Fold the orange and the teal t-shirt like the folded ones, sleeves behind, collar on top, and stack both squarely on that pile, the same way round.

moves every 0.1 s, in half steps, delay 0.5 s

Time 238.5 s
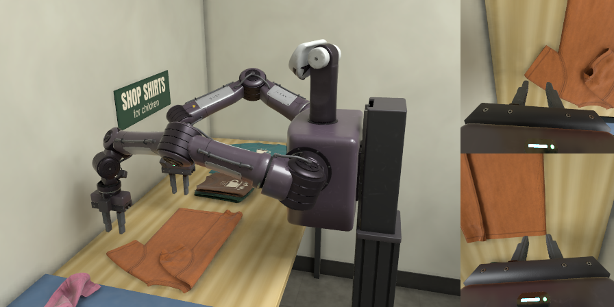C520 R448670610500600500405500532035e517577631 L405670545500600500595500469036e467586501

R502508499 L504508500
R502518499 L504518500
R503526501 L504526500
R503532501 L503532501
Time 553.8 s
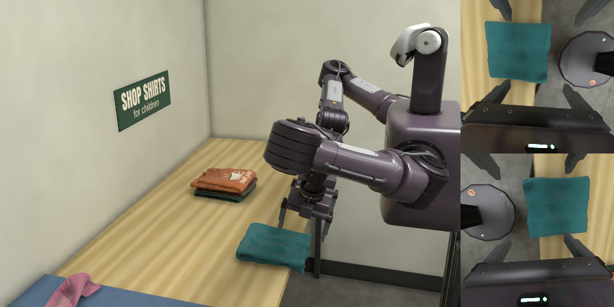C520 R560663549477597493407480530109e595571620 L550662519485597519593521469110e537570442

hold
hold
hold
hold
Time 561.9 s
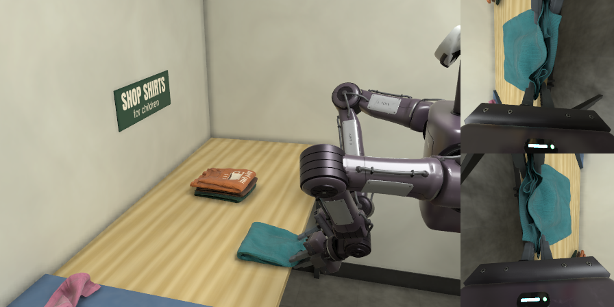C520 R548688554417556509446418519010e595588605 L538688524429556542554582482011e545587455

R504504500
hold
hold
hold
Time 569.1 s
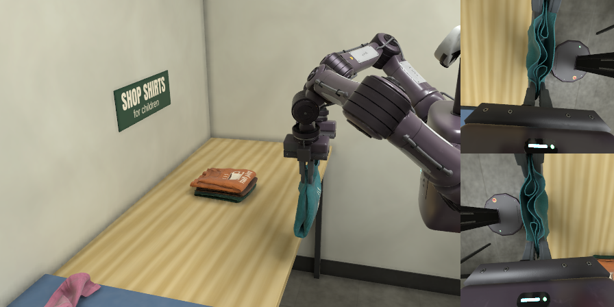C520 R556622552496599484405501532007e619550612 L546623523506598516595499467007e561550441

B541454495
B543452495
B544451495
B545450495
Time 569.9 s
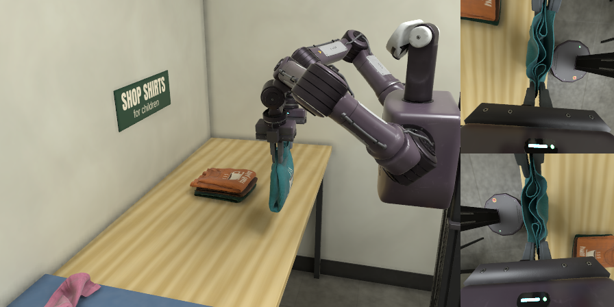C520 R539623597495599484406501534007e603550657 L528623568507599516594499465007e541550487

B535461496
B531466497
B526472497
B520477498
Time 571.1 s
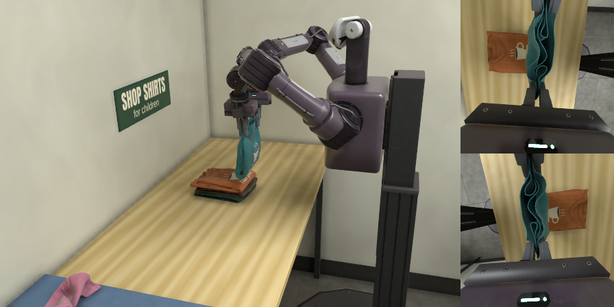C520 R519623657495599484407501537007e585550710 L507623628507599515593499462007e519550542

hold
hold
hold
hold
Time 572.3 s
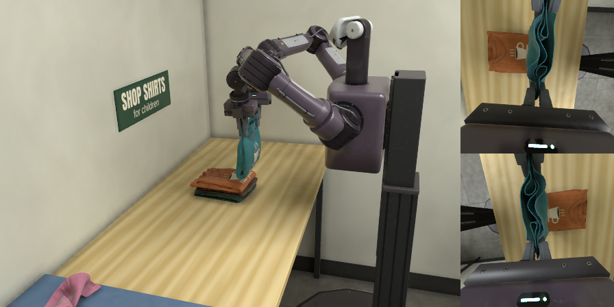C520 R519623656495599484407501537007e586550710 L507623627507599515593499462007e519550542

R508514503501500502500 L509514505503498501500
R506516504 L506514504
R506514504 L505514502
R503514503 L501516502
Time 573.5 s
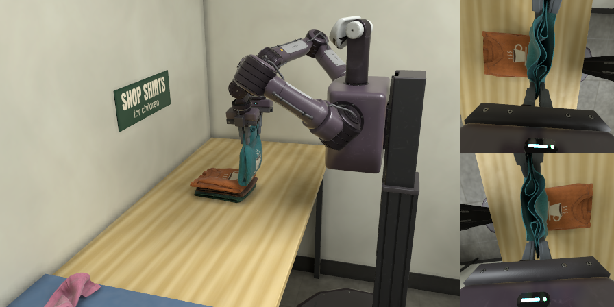C520 R519632659495599484407501537007e584555714 L508632630507598516593499463007e515554545

R476516510498500496500e477504486 L476514510498500496500e497504528
R478516509e478504485 L475516508
R476516510498500496500e475508487 L476516510499500498500
R476518510e472510486 L478518509498500496500
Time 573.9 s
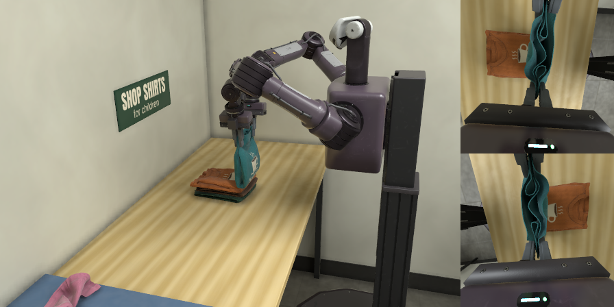C520 R513635662496599483407503537007e580556712 L501635632509598515593497463007e513556549

R475520508498500496500 L476520510498500496500
R475520508498500496500 L475520508498500496500
R478520509498500496500 L477520508498500496500
R480520509498500496500 L480520509498500496500
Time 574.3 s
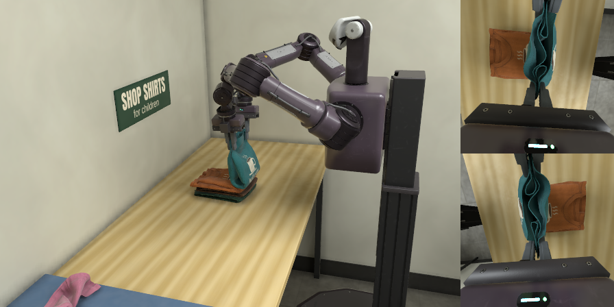C520 R507639664498598482407505537007e575557709 L495639635511598514593495463007e512557554

R480522509498500496500 L480522509498500496500
R478520509 L478522509498500496500
R479522507498500496500 L478522509498500496500
R481522506498500496500 L482522508498500496500
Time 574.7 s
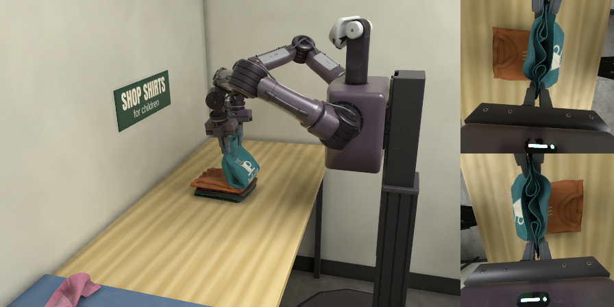C520 R501643667501598481407508537007e570560706 L489643637514598513593492463007e511560560

R482522508498500496500 L482522508498500496500
R482522508498500496500 L481522506498500496500
R482524508498502496500 L483522505500500496500
R483522507498500496500 L484522504
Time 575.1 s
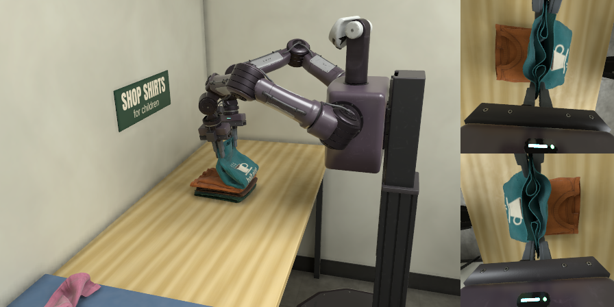C520 R495648669504598480407511536007e564563702 L484649639517598512592489464007e509563566

R487518505 L487520505499500498500
R491516504499500498500 L489516505
R494512502 L493512503499500498500
R494508502 L496510502499500498500
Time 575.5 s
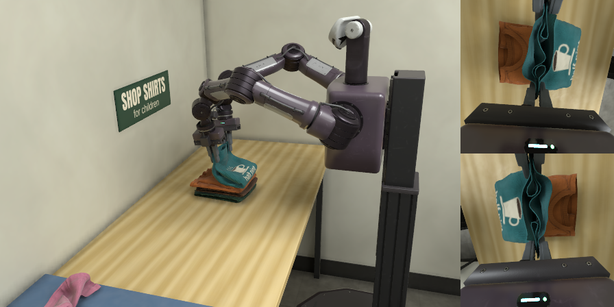C520 R491654671507597479408514536007e559567699 L479654641520597511592486464007e509567572

R498504501499500498500 L500504500
hold
hold
hold
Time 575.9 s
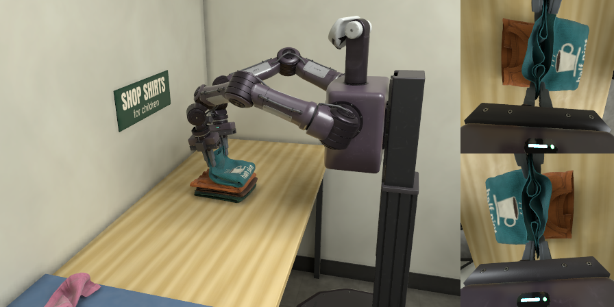C520 R487658672509597478408517536007e556570696 L475658643521597511592484464007e508570576

hold
L502500499499500498500
hold
hold
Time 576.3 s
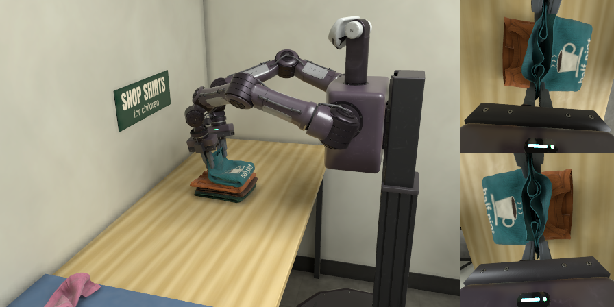C520 R486659672510597477408518536007e555570695 L475659643522597510592483464007e508571577

hold
R506498498
hold
hold
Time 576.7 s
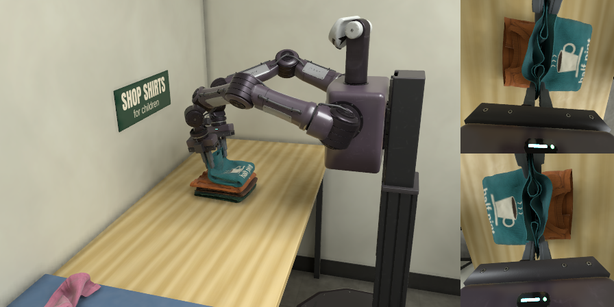C520 R486659672510597477408517536007e555570695 L475659643522597510592483464007e509571578

hold
hold
hold
R500502500 L501502497
R498506501 L497506499
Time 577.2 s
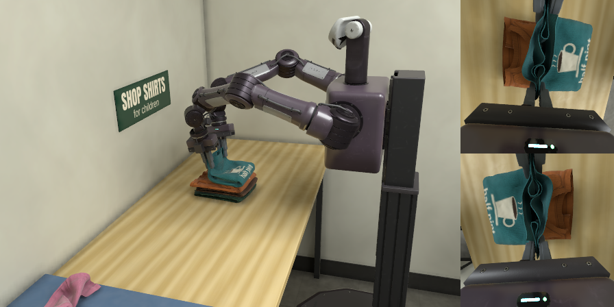C520 R487659672510597477408517536007e555570695 L475659643522597510592483464007e509571578

R494512502499500498500 L494510502499500498500
R493514503498502496500 L494514502498500496500
R491514504 L492514501498500496500
R493514503499500498500 L492514501
R493514503499500498500 L494514501499500498500
R494516502498500496500 L494514502498500496500
R495516504 L493514503
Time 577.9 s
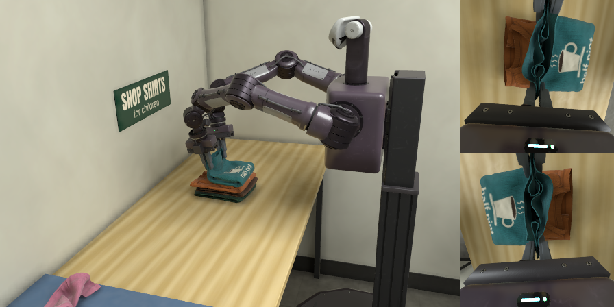C520 R485661673510597477409518536007e553573693 L473661644523597510591482464007e509573581

R493514503499500498500 L493516503499500498500
R493514503500500496500 L494514501498500496500
R494514502500500496500 L496514502498500496500
R496512502 L496510502
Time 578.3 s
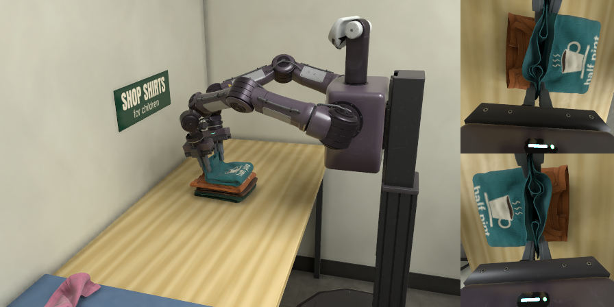C520 R483665674512596476409520536007e550576689 L471665644525596509591479464007e510577586

R500508500499500498500 L499508498499500498500
R502502499 L501504497
hold
hold
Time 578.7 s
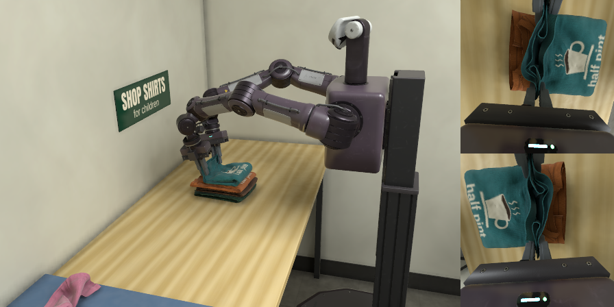C520 R480668675515596476410523536007e547581684 L469668645528596508590477464007e511582591

hold
hold
hold
R506500499 L504500494
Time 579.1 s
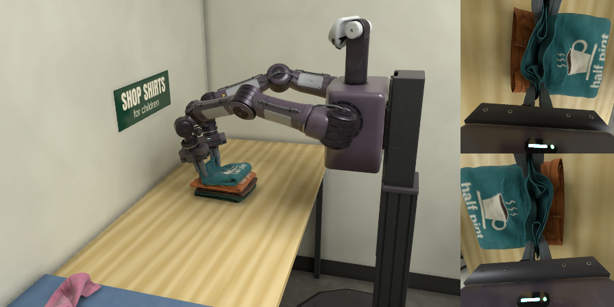C520 R479670675516596475410524536007e546582682 L468670646529596507590476464007e512584593

L506500493
R506500499
hold
hold
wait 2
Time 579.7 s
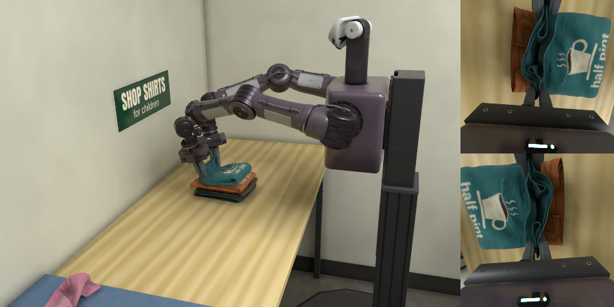C520 R479670675516596475410524536007e546582682 L468670645529596507590476464007e511583592

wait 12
R504498498
R504498498501500502505 L504498498501500502503
R504496498 L504496498
R504494500501500502507 L503494497501500502508
R504494498502500504500 L501494497501500502500
R502494499502500504505 L502494499502500504506
R501494502 L502496499
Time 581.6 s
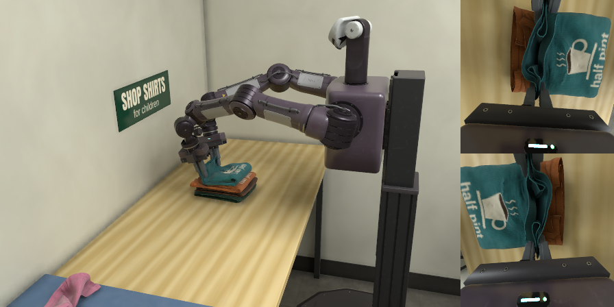C520 R479670675515596476410524536007e546582683 L468670646528596508590476464007e511583592

R500494500502500504505 L499496498502498504505
R498496501 L500496500
R498496501502500504505 L498496501502500504505
R498498501 L498498501
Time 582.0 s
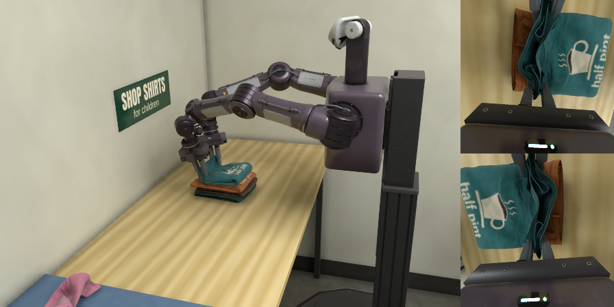C520 R479669675513596476409521536020e547581685 L467669646526596508591478464020e511582591

R499498503500502504500 L497498499502500504500
R496498502501500506500 L498498501502500506500
R494498502502500506500 L496498502502500506500
R493498503503500507500 L492498501503500507500
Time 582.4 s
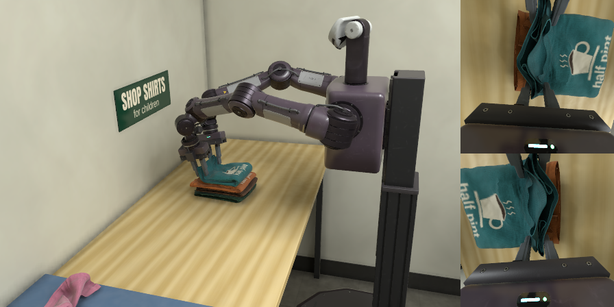C520 R478668676511597477409519536030e548580685 L466668646524597509591481464030e511581590

R489500505504500509503 L488500503504500509503
R487500505504500509500 L487500505504500509500
R487502505504500509500 L485502506504500509500
R485502506504500509500 L484502504504500509500
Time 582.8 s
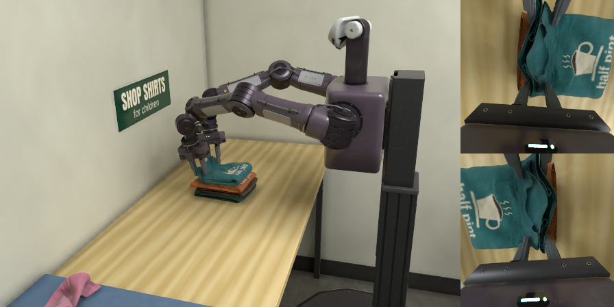C520 R476668677508597478408516537030e548580686 L465668647521597510592484463030e510581589

R483500507504500509497 L484502504504500509497
R485500506503500507500 L484500504
R487500505 L484500504502500504500
R485502506501500502500 L485502506502500504500
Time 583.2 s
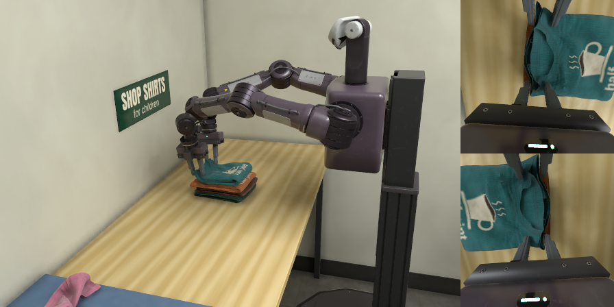C520 R473668678501598481407508537033e549580688 L461668649514598513593492463033e510581588

R485502506502502504500 L484502504502498504500
R485502506 L484502504
R486500508501500502500 L486502504501500502500
R487502505 L489500505
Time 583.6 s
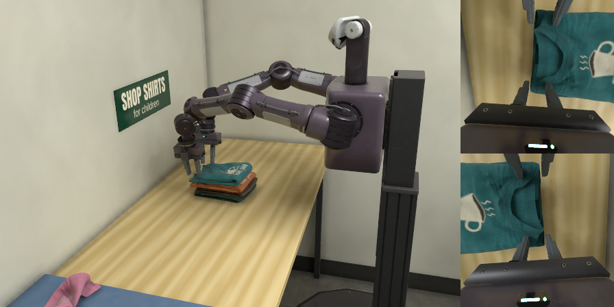C520 R468669680496598483407503537033e548581687 L457669650510598515593497463030e510583589

R489502505501500502500 L490500502501500502503
R493500503502500504503 L493500503502500504500
R498498501 L496500500
R502498499
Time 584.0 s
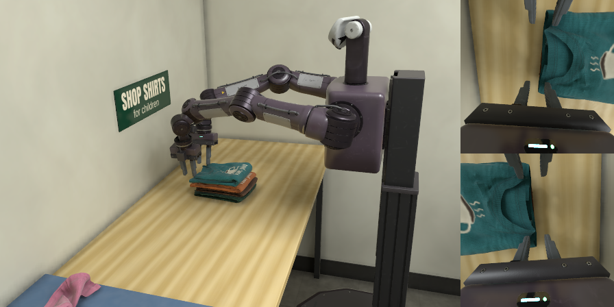C520 R464669682495598483407501537030e546585683 L452670652508598516593498463030e512587594

hold
L505498496
hold
hold
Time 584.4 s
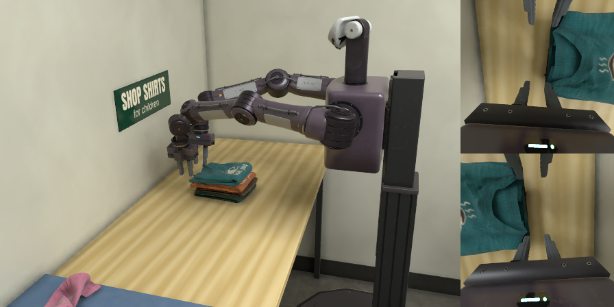C520 R461670683493598484407500537030e545587680 L450670653506598516593500463032e513590596

hold
hold
hold
R506498499 L507498495
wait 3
R506492499 L505492496
R506486498 L505484496
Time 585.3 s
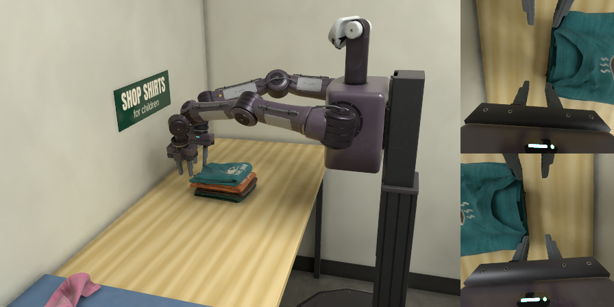C520 R461670682493598484407500537033e545587680 L449670653506598516593500463033e513590596

R507480497 L507478497
R509476496 L507476497
R507470497 L507470497
R507468495 L507466497
R507468495 L508468494
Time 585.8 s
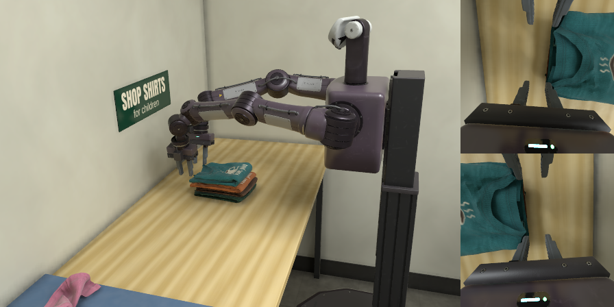C520 R461669683493598484407500537033e545587680 L449669653506598516593500463033e513589596

R509468496499500498503 L508468494500500500503
R517468493 L516468491
R526466489500500500504 L526466489500500500504
R538466486 L536466482
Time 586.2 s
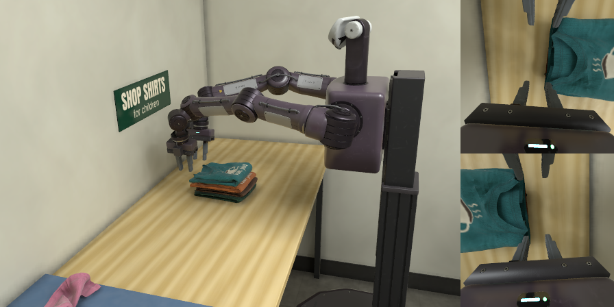C520 R461663682493598484407500537033e545583680 L450663653506598516593500463033e513585596

R549466483 L547466478
R556468478 L554468475
R558474477500500500503 L559474475499500498503
R558482477 L559482475
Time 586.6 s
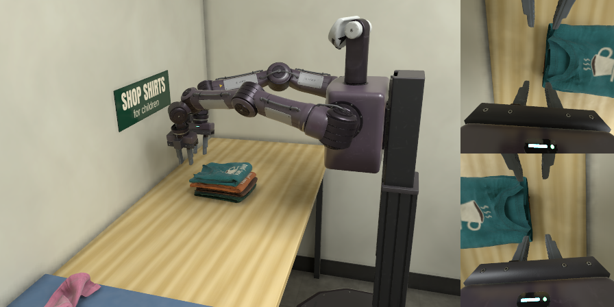C520 R463656681494598484407500537037e547577682 L452656653506598516593500463035e513578593

R554488479 L555490476500500500500
R552494478 L552496478
R550498479 L550498479
R550500479 L550500479
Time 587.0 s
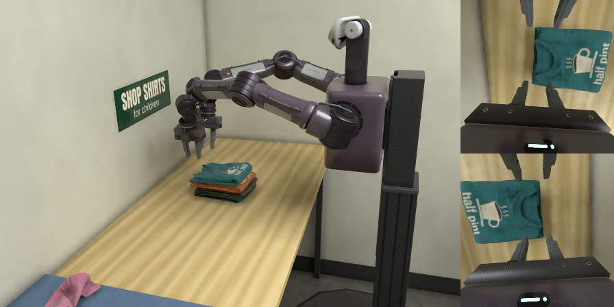C520 R473649677493598484407500537040e556568694 L462649649506598516593501463040e510568579

R550500479 L550502481
R550502481 L550504481e499496472
R550506481 L550504479
R546506480 L546506480
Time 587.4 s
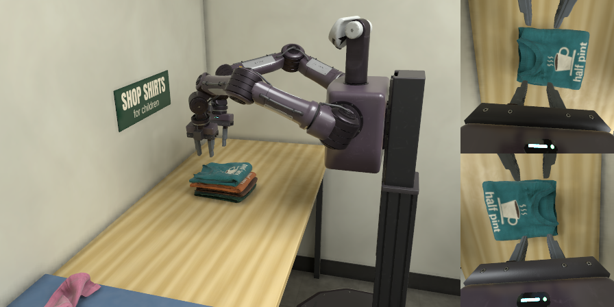C520 R485647673493598484407500537040e563565703 L473647644506598516593501463040e508565567

R539506484 L539506484
R529506487 L529506487
R522506491 L522504491
R513502495 L515502494
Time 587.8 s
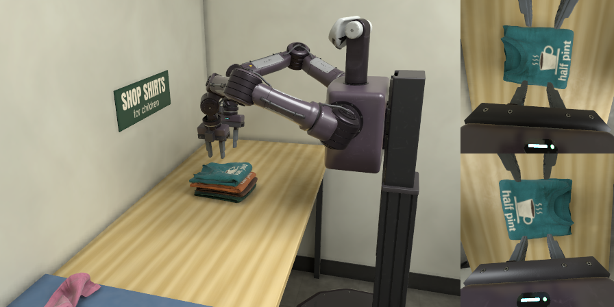C520 R495648669493598484407500537040e569565709 L484648640506598516593501463040e508564558

hold
hold
hold
hold
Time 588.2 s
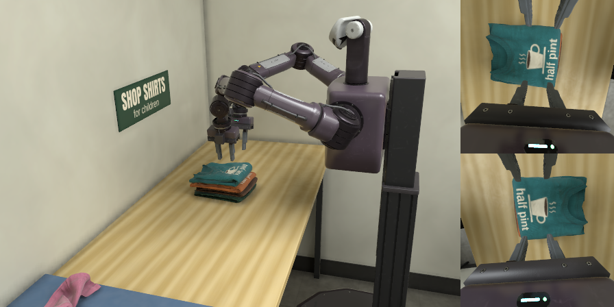C520 R503650665493598484407500537040e572566713 L492649637506598516593500463040e508565554

hold
R500498500 L498498501
R499498498
L500500500
hold
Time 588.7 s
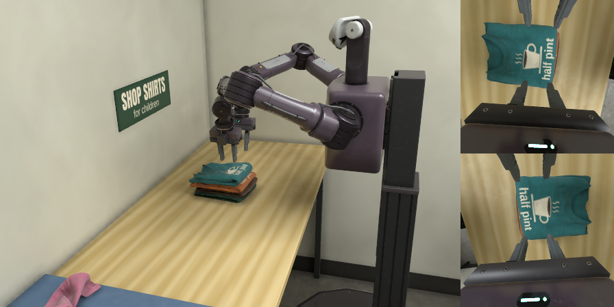C520 R504650665494598484407500537040e572566713 L493650636506598516593500463040e508565554

R502500499
hold
R504504498 L504504498
R504508500502500499500 L503510497498500501500
R506516499504500498500 L503516492
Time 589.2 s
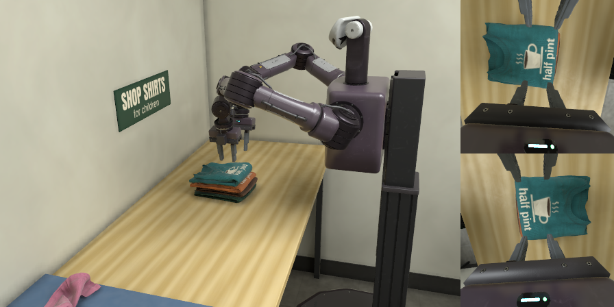C520 R503650665494598484407500537040e572566713 L492650637506598516593500463040e508565554

R508524499504500498500e491502493 L505522491496500502500
R508528499504500498500 L505528491496500502500
R506526499504500500500 L505528491496500502500
R507528501504500500500 L506526493496500502500
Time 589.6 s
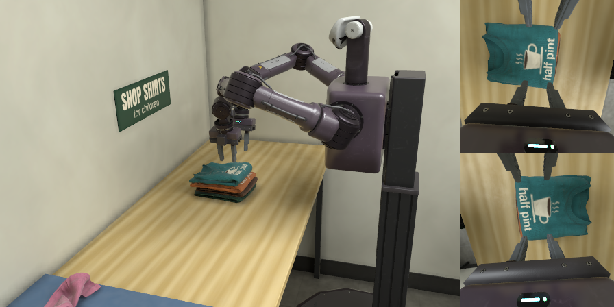C520 R504651665494599484407500537040e572567713 L492651637506599516593500463040e507566555

R506528499504500498500 L505526496496500502500
R506526498504500498500 L503528497496500502500
R504526498504500498500 L501528497496500502500e498506516
R504528498 L501528497
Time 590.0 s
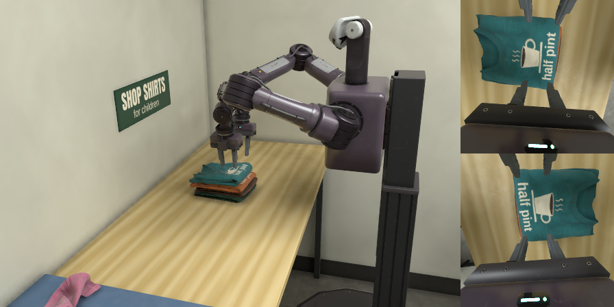C520 R505657665495599487407500537040e570568712 L493657635505599513593500463040e506568555

R502528499 L504526498
R503524501 L504524498
R503516501 L502518499
R502508499
